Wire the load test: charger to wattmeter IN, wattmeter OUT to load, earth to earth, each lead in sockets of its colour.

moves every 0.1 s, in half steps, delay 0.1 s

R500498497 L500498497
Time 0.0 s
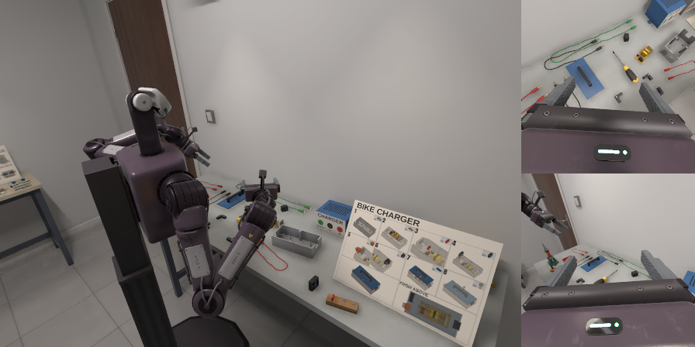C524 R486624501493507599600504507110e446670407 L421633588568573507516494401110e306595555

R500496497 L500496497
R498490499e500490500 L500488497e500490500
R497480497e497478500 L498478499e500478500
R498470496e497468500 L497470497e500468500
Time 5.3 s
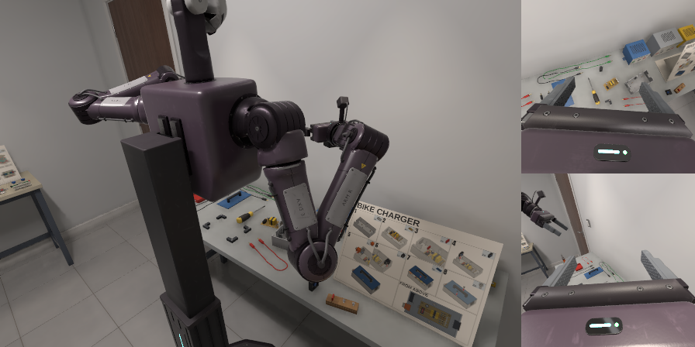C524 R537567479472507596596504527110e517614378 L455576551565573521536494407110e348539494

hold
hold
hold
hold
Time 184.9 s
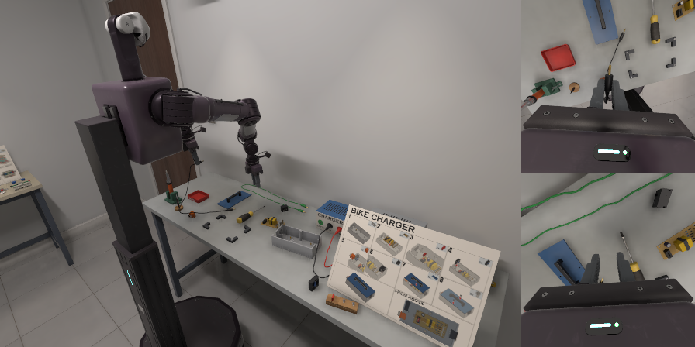C524 R476675593504600502545500411028e479563530 L406635588515599500546493412012e341536627

R415512477501524498500
R403516475501526498500
R403516475500526500500
R409520477500526500500
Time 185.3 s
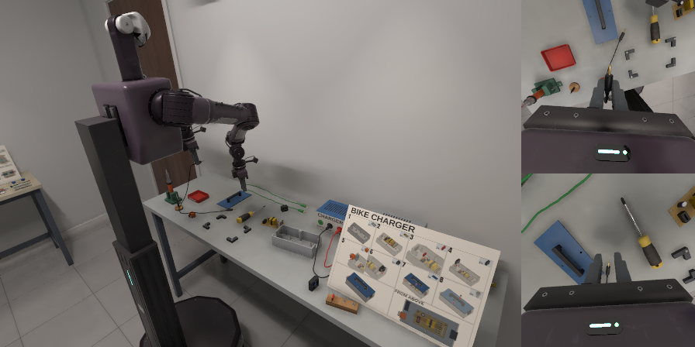C524 R458678589505600502528500404020e477568530 L406634588515599500546493412012e341536627

R422526480500522500500
R451534487502512501500
R481536491502506501500 L501498496
R497522495500502500500
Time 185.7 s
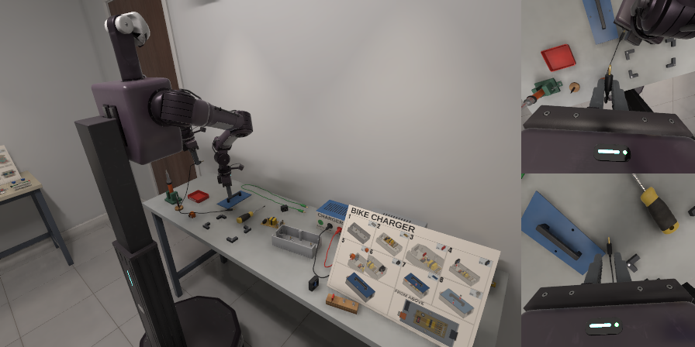C524 R441684586505600501513500401020e471575532 L406635588515599500546493412012e341536627

hold
hold
hold
R503516497
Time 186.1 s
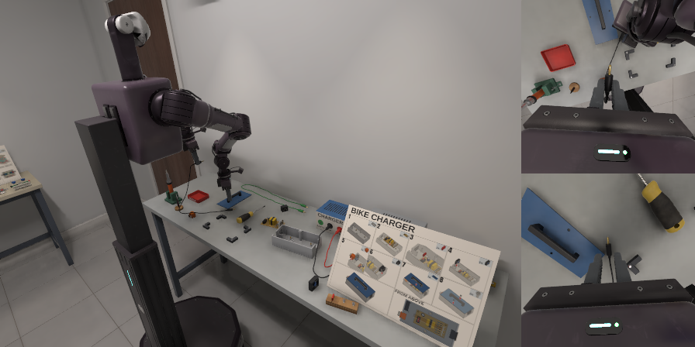C524 R441687585505600501512500401020e469577532 L406634588515599500546493412012e341536627

R503536497
R502550494
R504554495
R504548495
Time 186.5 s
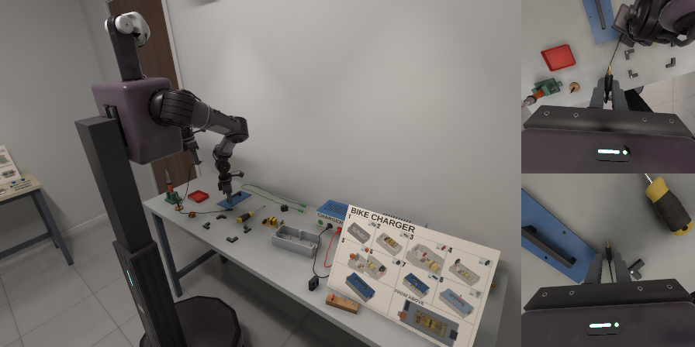C524 R441695585505600501512500401020e466580532 L406634588515599500546493412012e341536627

R503536497
R503526497
R500516497
R500508497
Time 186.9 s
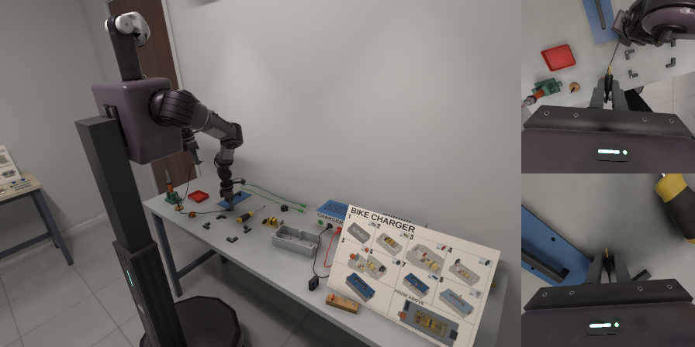C524 R442704585505600501512500401020e460586532 L406634588515599500546493412012e341536627

hold
hold
R500498497500502500480
hold
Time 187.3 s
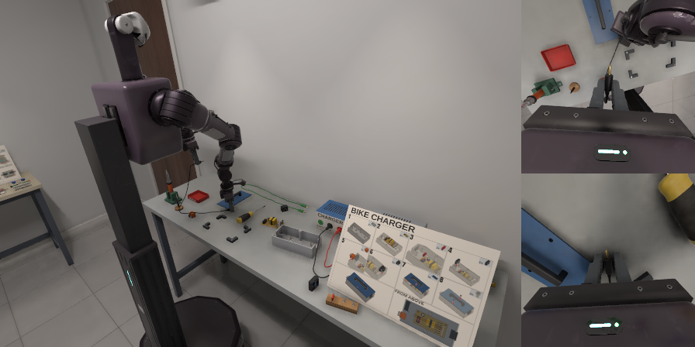C524 R442705585505600501512500401020e459586532 L406634588515599500546493412012e341536627

hold
hold
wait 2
R503498497
R511498496
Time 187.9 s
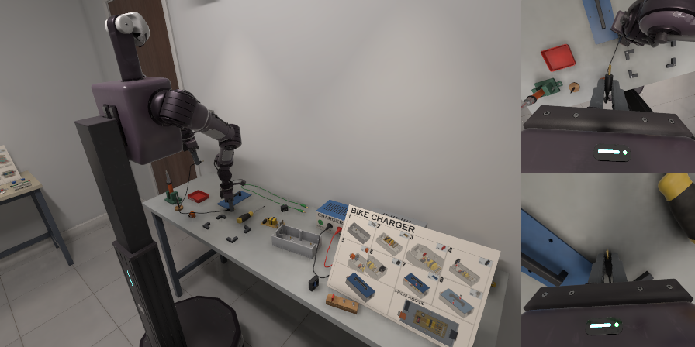C524 R441705585505600501511500401011e459586532 L406634588515599500546493412012e341536627

R520498496
R524498494
R522498496500500500510
R513498498
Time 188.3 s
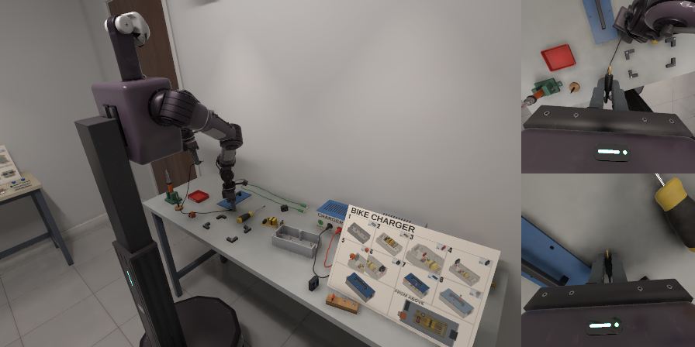C524 R445705585505600501511500401011e461586531 L406634588515599500546493412012e341536627

R503498497
hold
hold
hold
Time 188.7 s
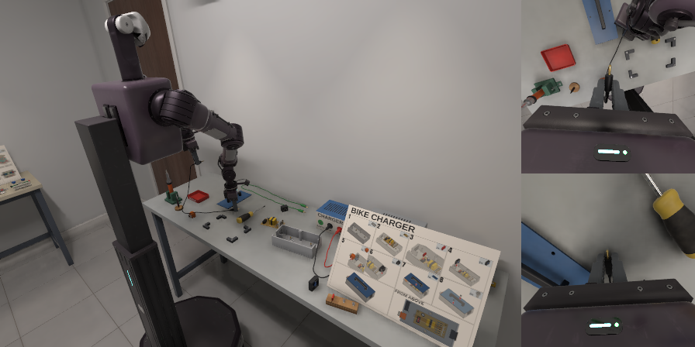C524 R447705585505600500511500401011e461586531 L406634588515599500546493412012e341536627

hold
hold
hold
R494498495
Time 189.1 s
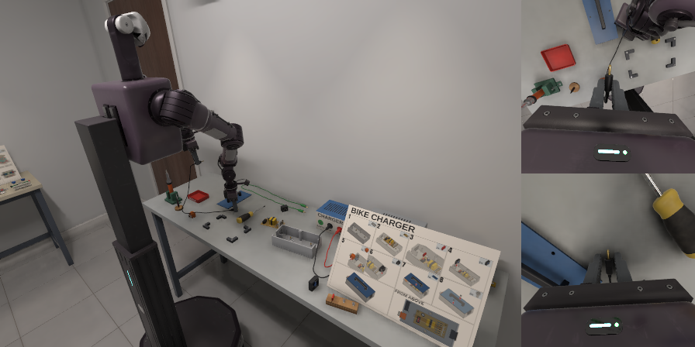C524 R447705585505600500511500401021e461586531 L406634588515599500546493412012e341536627

R487498494e495496506
R484498494e492496506
R485498495
R493500496
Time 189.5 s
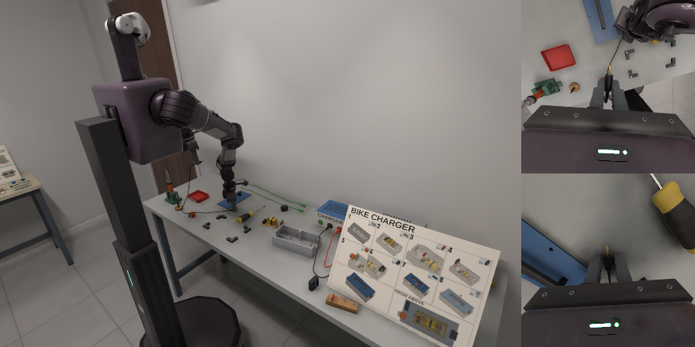C524 R444705584505600500511500401021e461585532 L406634588515599500546493412012e341536627

hold
hold
R500498497500500500479
hold
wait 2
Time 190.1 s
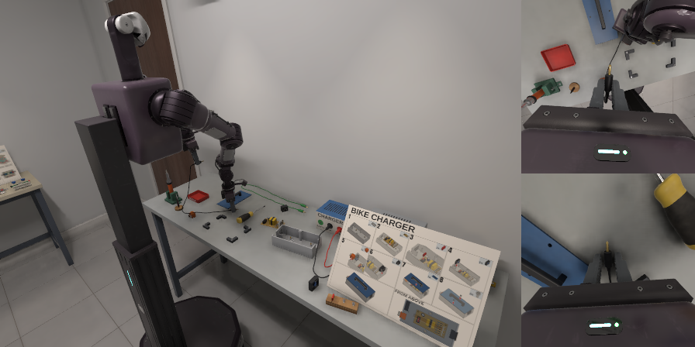C524 R443705584505600500511500401021e460585532 L406634588515599500546493412012e341536627

hold
hold
R501486496
R500462494
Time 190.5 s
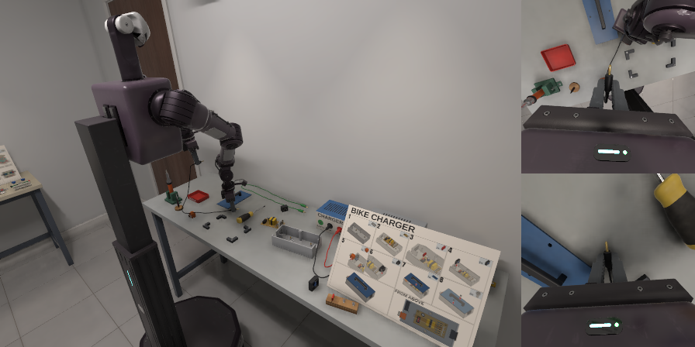C524 R443705584505600500511500401012e460585532 L406634588515599500546493412012e341536627

R498436493 L497494497
R497416492 L489486498
R498402490502498501500 L486478501
R502396489500496500500 L492468506503496500500
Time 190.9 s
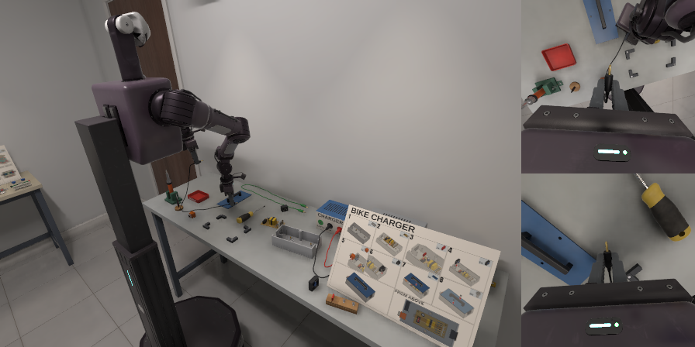C524 R443692583505600501511500401012e469578531 L405633588515599500546493412012e339535626

R514400483501492498500e549440489 L506462511504492498500
R534408476504486495500e555434479 L525460517505490497500
R553418469505480494500 L540462521507488495500
R567428462507474492500 L547470522507486495500e526478501
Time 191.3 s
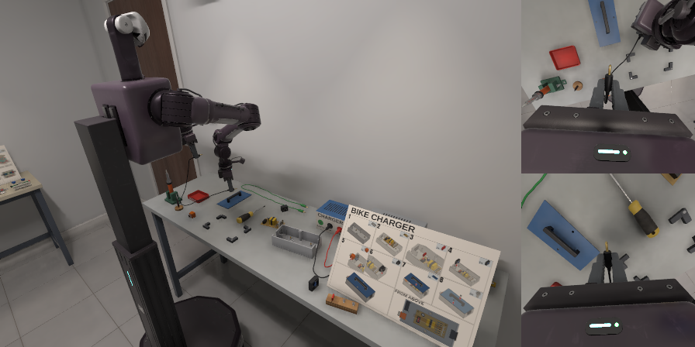C524 R446670580507600504518502402012e482565527 L406626591517599503550494414012e337532626

R572434462507470492500 L550486525505486494500e535486499
R574436461508468491500 L547508525507486492500
R572434462506470490500 L546522526507484492500
R571436461506470490500 L544528525507484492500
